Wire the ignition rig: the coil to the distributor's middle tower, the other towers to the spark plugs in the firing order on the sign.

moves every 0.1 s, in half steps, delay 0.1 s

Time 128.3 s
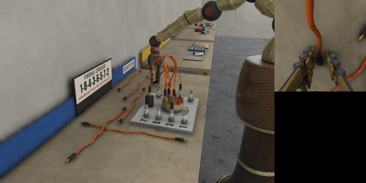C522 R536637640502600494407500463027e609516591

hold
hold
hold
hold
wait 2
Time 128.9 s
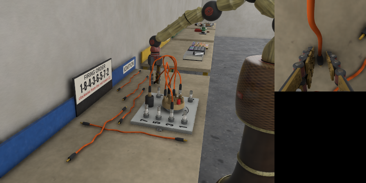C522 R536637640503600494407500463024e609516591

hold
hold
hold
hold
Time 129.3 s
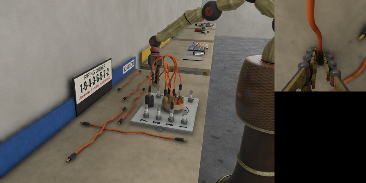C522 R536637640503600494407500463014e609516591

hold
hold
hold
hold
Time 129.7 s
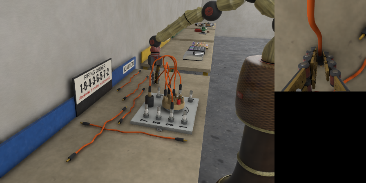C522 R536637640503600494407500463013e609516591

hold
R504472497
R507446496500502500500
R521420492500512498500
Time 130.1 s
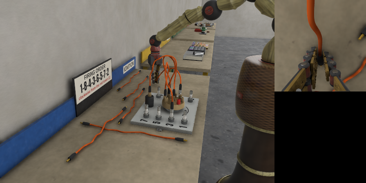C522 R536634640502600494407500463013e610515591

R545418481497524495500
R570438472494540491500
R589466464491552487500
R597486462491558487500e539470492
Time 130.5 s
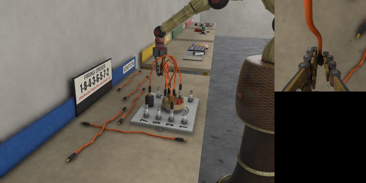C522 R549620635505599490401504488013e618497588

R595486465491560487500
R597488462491560485500
R595486463491560485500
R595488463493560485500
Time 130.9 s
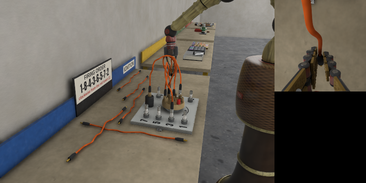C522 R566618628507598483404511525013e626491586

R592488461493560487500
R587488454493560487500
R579486447495560487500
R566486440499560486500e540470467
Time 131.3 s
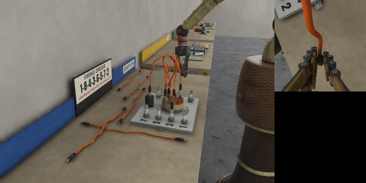C522 R584616620506597476425520563013e637482583

R554486432501560485500
R538488425505558487500
R524488418507558486500
R509488414509558486500
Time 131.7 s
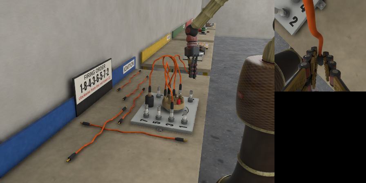C522 R593614605504597477460523589013e646475574

R499486413511558485500
R493488412513558485500
R488488411513558485500
R487488413514558487500
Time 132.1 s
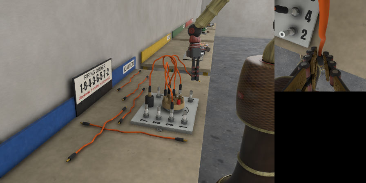C522 R592613587506599484502516599013e648468562

R487488415514558487500
R487490415514558487500
R487490415513558485500
R489490414513558485500
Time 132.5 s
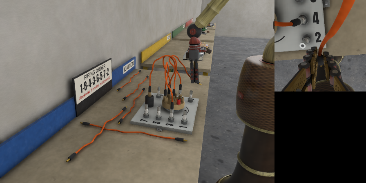C522 R589611569510599492543503590013e647464553

R487488415514558487500
R482488412516558489500
R481488404516556491500
R473484395525550501500
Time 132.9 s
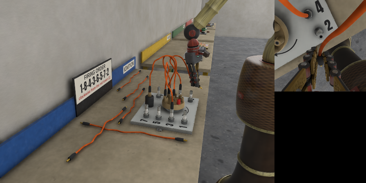C522 R585609551518598498575488565013e643463545

R464480393531540514500
R458478400538522527500
R457480417542506535500
R457482437540492539500
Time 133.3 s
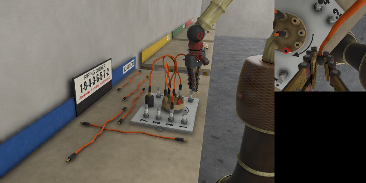C522 R577606530508598520589484543013e642463532

R460484453540482539500e515516444
R462486463538476539500e507520445
R463488467540474539500e499524443
R461490469540474539500e490532439
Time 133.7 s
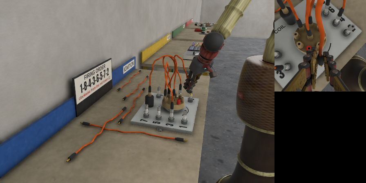C522 R567603518474583549585495553013e646467517

R456492476540476539500e479538437
R438504504536478536500e458548451
R421516534528482529500
R426524558516488517500
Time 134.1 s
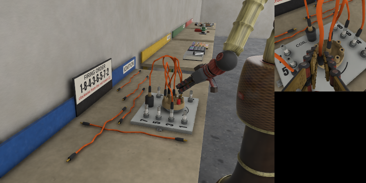C522 R556603516450562561577499564013e642473508

R442522565
R462516556502498502500
R478510541
R491506524
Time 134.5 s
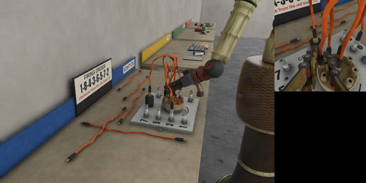C522 R545608526445556562574500567013e634481510

hold
hold
hold
hold
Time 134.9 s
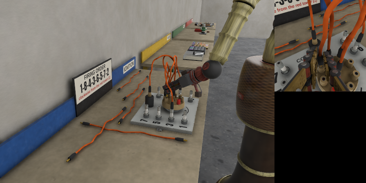C522 R544609528445556562575500567013e633482511

hold
R501496506
R502496508
hold
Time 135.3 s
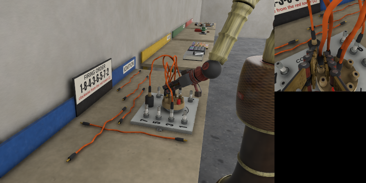C522 R544609529445556562575500567013e633482511

hold
hold
R501500504496500503500
R498502502495500503500
R500504502496500503500
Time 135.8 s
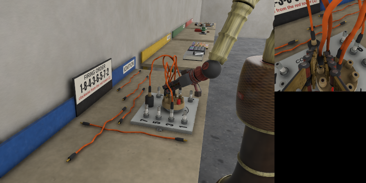C522 R544609529445556562575501566013e633482511

R502504502
R502508502
R500508502
R503510504e486512493
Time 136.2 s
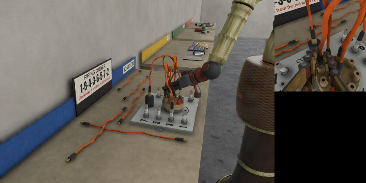C522 R543611529444556561575503566013e633483511

R503510504e484508493
R501508504
hold
R503500504
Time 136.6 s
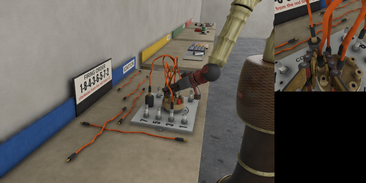C522 R543613529444556561575502566013e631484510

hold
R503500504
R501512504498500500500
R501524506
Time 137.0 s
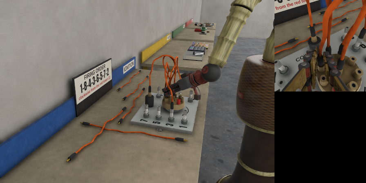C522 R543613529444556561575503566013e631485510

R501524506
R501520506
hold
R501518506
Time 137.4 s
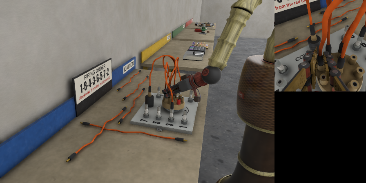C522 R543615529443555561575503566013e630487510

R501508506
R501496504
R503494504
hold
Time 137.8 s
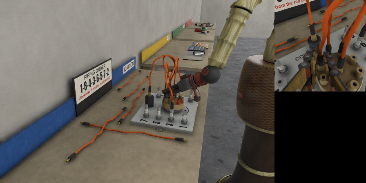C522 R543615529444556561575503566013e630486510

hold
R503494504500500502514
hold
hold
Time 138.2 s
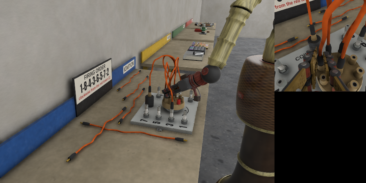C522 R543615529444556561575503566013e631486510

hold
hold
hold
hold
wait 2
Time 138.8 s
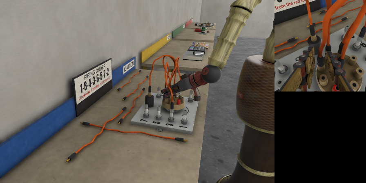C522 R543614529444556561575503566027e631486510

hold
R502498502
R502498500
hold
R502496502
hold
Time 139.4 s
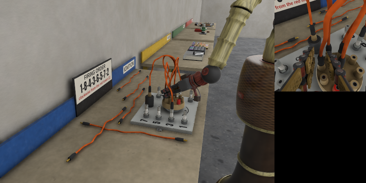C522 R543615529444556561575503566027e631486510

hold
R518488486
R534478467
R552468445498500498500
R563466428495500497500
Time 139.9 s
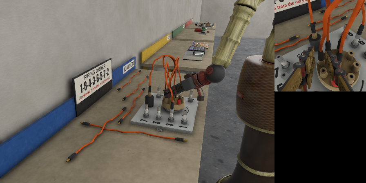C522 R548612524444556560575504566027e633484509

R570472411487502488500
R566482401479506478500
R544490395469514467500
R515496401462522465500
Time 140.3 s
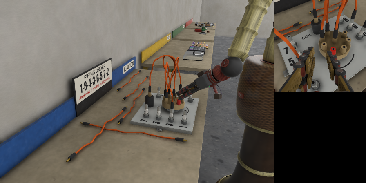C522 R561607505451568555576503564027e641475503

R460492422462534471500
R411484453465544478500
R382478479471550487500
R375478498478548492500
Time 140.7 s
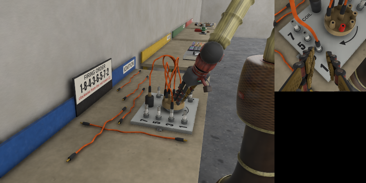C522 R550606490478587544591502542027e631471500

R379480518481546496500
R382482534481544498500
R391488554480540500500
R401496575480534500500
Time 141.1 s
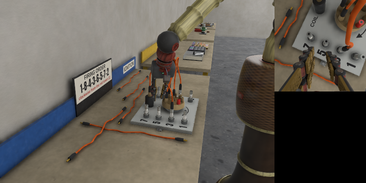C522 R524602495495593537600501509027e611480503

R417504594480528502500
R429508606480522502500
R445512613480516504500
R456516619480512504500
